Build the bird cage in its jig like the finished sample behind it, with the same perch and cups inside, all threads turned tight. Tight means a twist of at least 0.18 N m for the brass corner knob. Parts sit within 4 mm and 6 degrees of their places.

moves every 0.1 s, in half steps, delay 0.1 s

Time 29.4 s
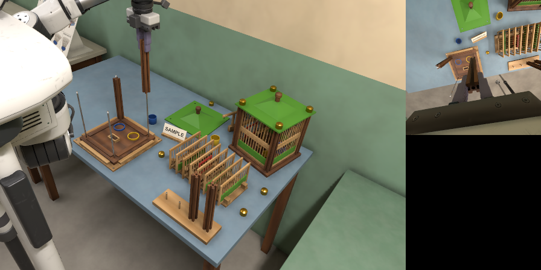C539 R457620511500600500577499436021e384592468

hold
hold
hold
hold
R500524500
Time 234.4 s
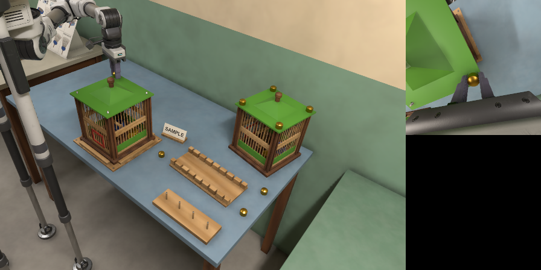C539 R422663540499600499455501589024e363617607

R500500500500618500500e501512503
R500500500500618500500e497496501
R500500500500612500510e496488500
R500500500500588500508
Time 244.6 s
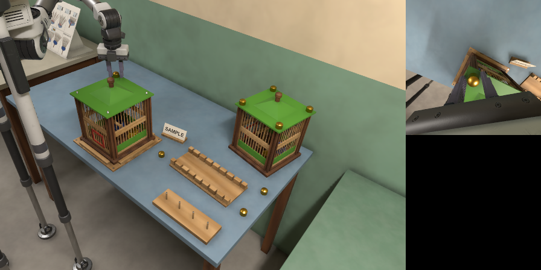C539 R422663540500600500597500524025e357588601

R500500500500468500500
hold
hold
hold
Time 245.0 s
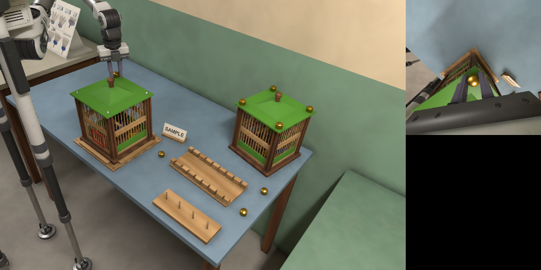C539 R422663540500600500589500545025e357586600

hold
R500500500500546500500
R500500500500590500500e506544517
R500500500500616500500
R500500500499616502500
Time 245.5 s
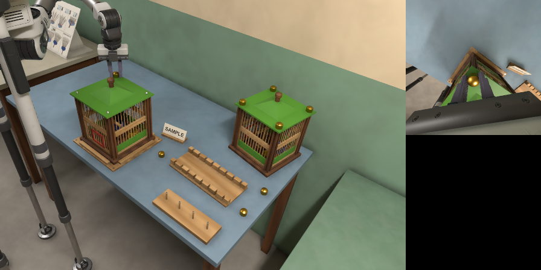C539 R422663540500600500600500498025e358593603

R500500500499616502500
R500500500499616502500e510548512
R500500500500618500500
R500500500500618500500
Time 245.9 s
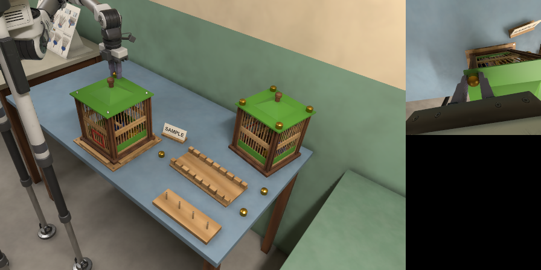C539 R422663540500600500568500427025e360602605

R500500500500618500500
R500500500500618500500
R500500500502618501500e512542507
R500500500502618501500
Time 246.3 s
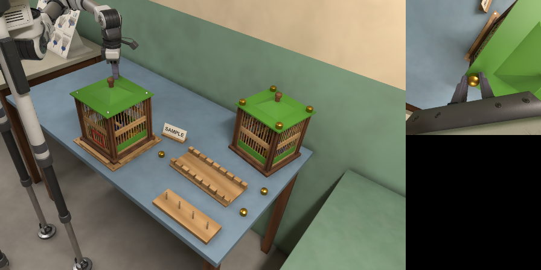C539 R422663540500600500494500400025e361610607

R500502500502616501500
R500502500500616500500
R500502500499618502500
R499502502501618503500e504504500
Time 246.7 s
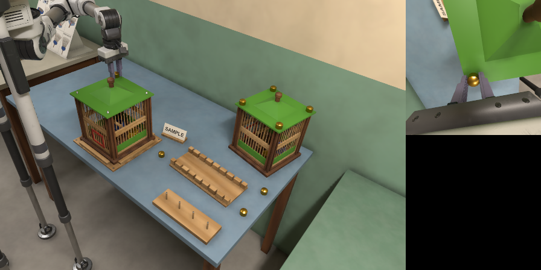C539 R422663540500600500424500435025e363617607

R499502502502618501500e501494498
R500502500500618500500
R500502500500618500500e499492497
R500502500500618500500
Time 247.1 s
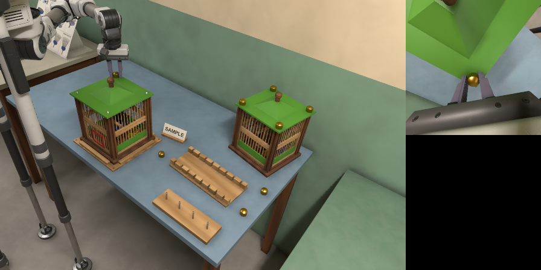C539 R422663540500600500400500510025e363617607

R499502502502618501500
R501502503502618501500e503502499
R502502501500618500500e499486497
R502502501500616500500
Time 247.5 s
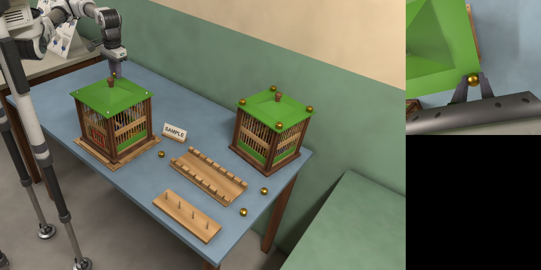C539 R422663540500600500438501579025e363616607

R502502501502616501500e504510501
R502502501502618501500e503494499
R502502501502618501500
R502502501500612500510
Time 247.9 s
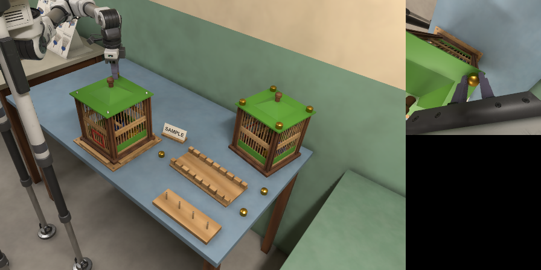C539 R422663540500600500513500599025e363617607

R502502501500588500508
R500502500500558500500
hold
R500502500500494500500
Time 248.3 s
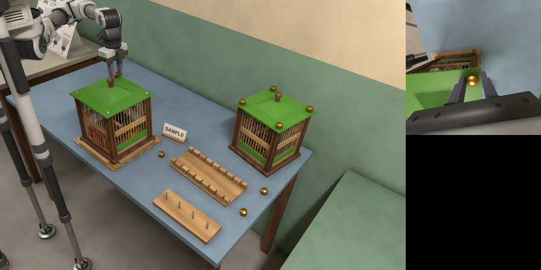C539 R422663540500600499555501584033e364621607

R500502500500448500500
R500502500500410500500
R501502498501390498500
R500502500501384498500
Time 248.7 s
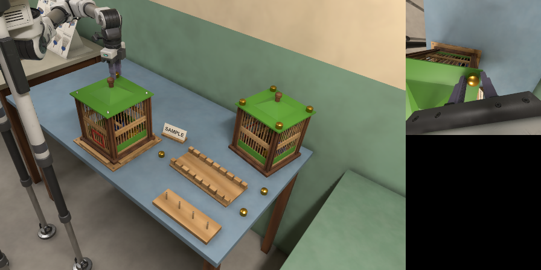C539 R422663540500600500508500600032e362616607

R502502501500384500500
R502502501500384500500
R502502501500386500500
R500502500501386498500
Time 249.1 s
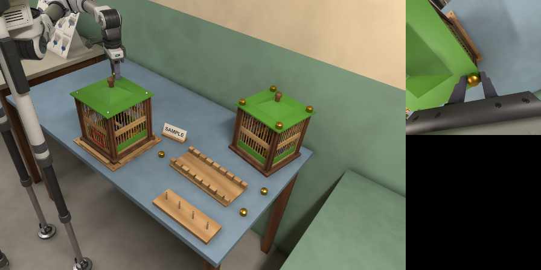C539 R422663540500600500435500576033e361609607

R500502500501384498500
R500502500500384500500
R500502500500384500500
R502502501500386500500
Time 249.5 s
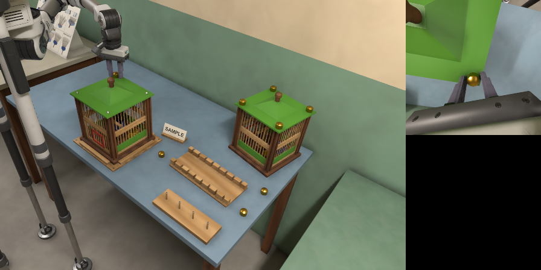C539 R422663540500600500400500507032e360601605

R502502501501386498500e490450488
R501502503501386498500e492460488
R500502500500386500500e499490497
R501502498498384499500
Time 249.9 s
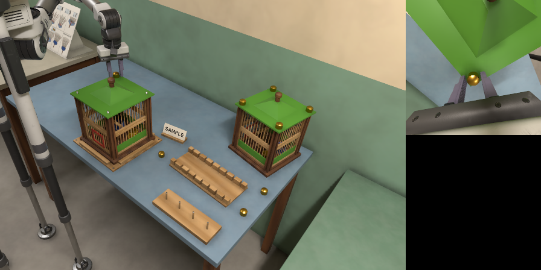C539 R422663540500600501424500435033e358594603

R501502496499384497500e501510503
R500502500501384498500e500502500
R501502498501386498500e503498499
R502502501500386500500e502500501
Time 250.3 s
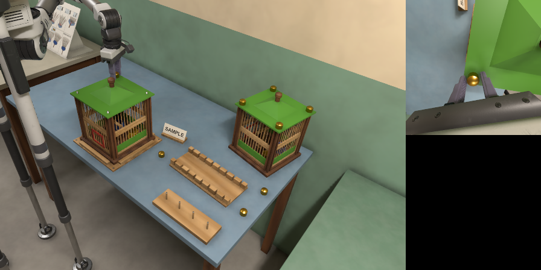C539 R422663540500600500493500400033e358594603

R503502499500386500500e501496498
R502502501500384500500e501510503
R501502503503384499500e500498500
R500502500501386498500e499492497
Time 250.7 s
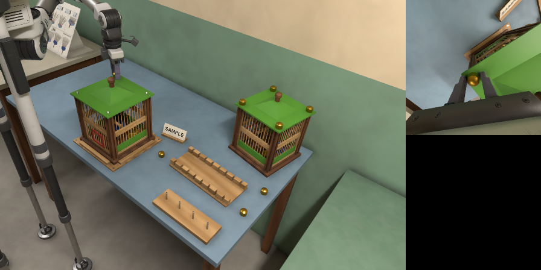C539 R422663540500600499566500425033e358595603

R499502502500386500500e498498499
R500502500500384500482e499494497
R502502501500384500500e503508503
R501502498500392500500e502502501
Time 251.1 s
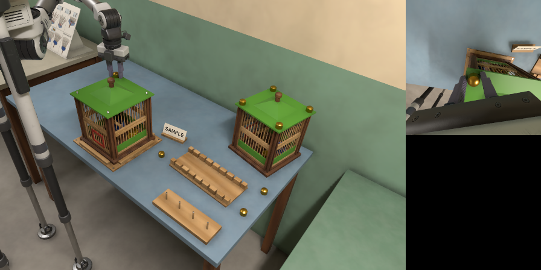C539 R422663540500600500600500493033e358593603

R500502500500430500500
R500502500500470500500
hold
hold
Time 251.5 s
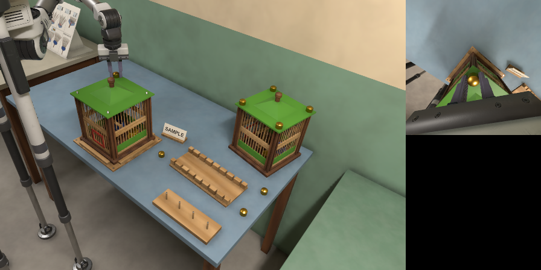C539 R422663540500600499597500525025e358593603

hold
hold
R500502500500544500500
R500502500500586500500
R500502500500610500500e508546514
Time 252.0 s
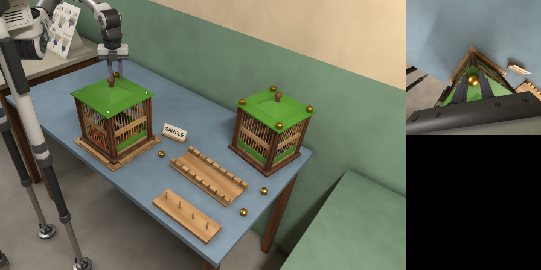C539 R422663540500600499600500499025e358596604

R500502500500614500500
R500502500500614500500
R500502500500614500500
R500504500500614500500e507546511
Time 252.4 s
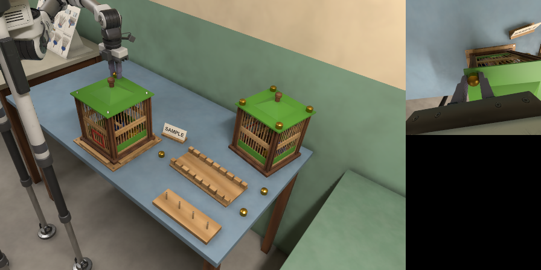C539 R422663540500600499572499430025e360604606

R500504500500614500500
R500504500500614500500
R500504500500614500500
R500504500500616500500e506542507
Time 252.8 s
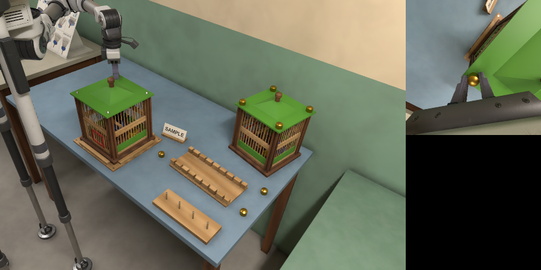C539 R422663540500600499504499400025e361612607

R500504500500616500500
R500504500500614500500
R500504500500610500500e501518503
R500504500500596500500e498494499
